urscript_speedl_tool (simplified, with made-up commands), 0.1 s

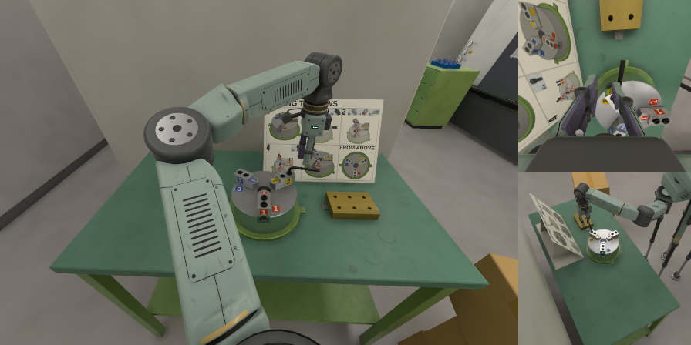R 147 345 509, 0 100 0, -9 0 -100, 24. Base. Camera 527, 0 63 78, 100 0 0

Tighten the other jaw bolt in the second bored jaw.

speedl(in_tool([-0.008, 0.066, -0.006, 0.00, -0.08, 0.09]), a=5)
rq_move(204)
set_base([0.000, 0.000, 0.00])
